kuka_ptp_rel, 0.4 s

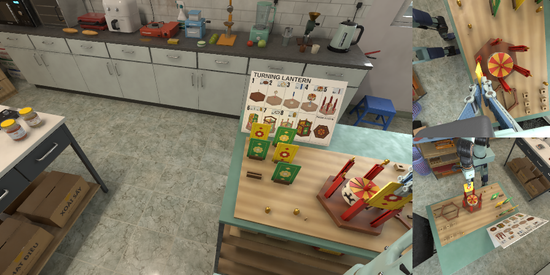R joints 33 17 -5 105 2 58 -129, 391 -272 255, 0 1 -100, 100 0 0, 3. Torso joints 401. Base. Camera -2 155 720, 68 17 -71, 25 -97 0

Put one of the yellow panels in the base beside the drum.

PTP_REL {A1 0.34, A2 4.86, A3 0.43, A4 3.80, A5 0.48, A6 -8.67, A7 -0.35}
GRIP(0.4)
